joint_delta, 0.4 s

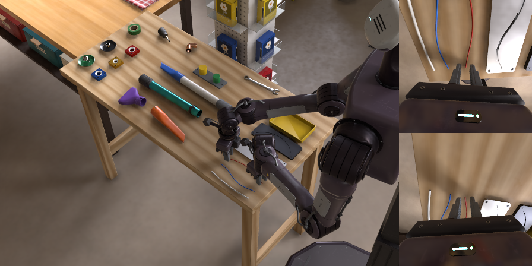R joints 30 -8 -23 46 -20 -76 40, 542 -22 873, 0 0 -100, 7 -100 0, 21. L joints 2 2 -31 84 -30 -84 39, 383 18 872, 0 0 -100, -36 -93 0, 20. Torso joints 933. Base. Camera -67 1042 2487, 36 -53 -77, -86 -51 -5

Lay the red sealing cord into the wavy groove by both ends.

R511497493465511527494500 L508505490477509522502500 B500500500
